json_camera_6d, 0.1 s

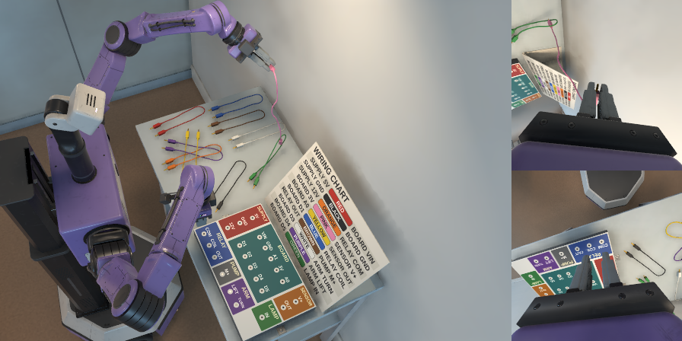R -162 137 1406, -6 53 84, -32 -81 49, 22. L 38 -314 1429, 73 50 47, 67 -67 -32, 10. Base. Camera 1454, 6 -53 -84
{"right": {"position": [-0.162, 0.137, 1.406], "rotation": [-0.945, 0.239, -0.222, -0.320, -0.813, 0.487], "gripper": 0.022}, "left": {"position": [0.038, -0.314, 1.429], "rotation": [-0.154, -0.551, 0.820, 0.671, -0.668, -0.323], "gripper": 0.010}, "base": [0.000, 0.000, 0.000]}

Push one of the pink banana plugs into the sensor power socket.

{"right": {"position": [-0.162, 0.137, 1.406], "rotation": [-0.945, 0.239, -0.222, -0.320, -0.813, 0.487], "gripper": 0.022}, "left": {"position": [-0.016, -0.344, 1.368], "rotation": [-0.165, -0.473, 0.866, 0.778, -0.601, -0.180], "gripper": 0.000}, "base": [0.000, 0.000, 0.000]}
